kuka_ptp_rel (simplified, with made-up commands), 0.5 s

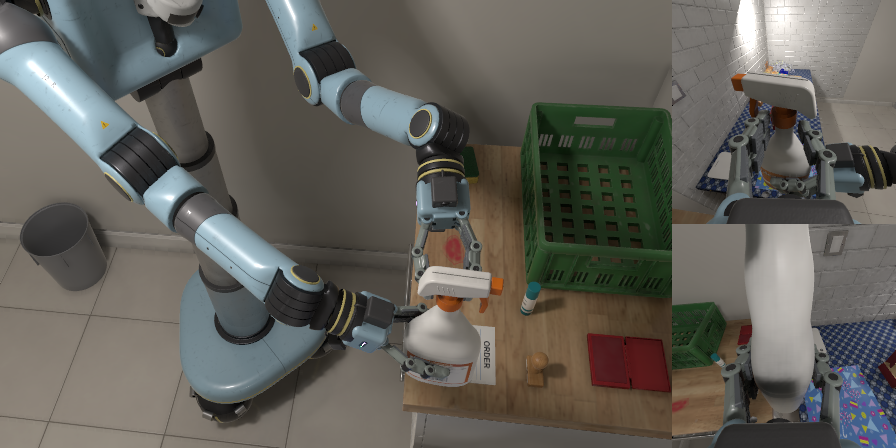R joints 54 -12 34 43 -37 -57, 778 30 372, 69 60 -41, 66 -76 0, 55. L joints 47 -8 68 39 -52 -45, 764 35 515, 76 -60 -25, -63 -77 -4, 38. Torso joints 747. Camera 1039 -306 1243, -50 33 -80, 61 79 -5

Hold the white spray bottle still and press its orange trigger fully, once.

R: PTP_REL {A1 -0.25, A2 -0.02, A3 0.62, A4 -0.32, A5 -0.27, A6 0.35}
R: GRIP(45.3)
L: PTP_REL {A1 1.92, A2 2.85, A3 -3.56, A4 8.00, A5 -2.50, A6 -4.98}
L: GRIP(77.8)
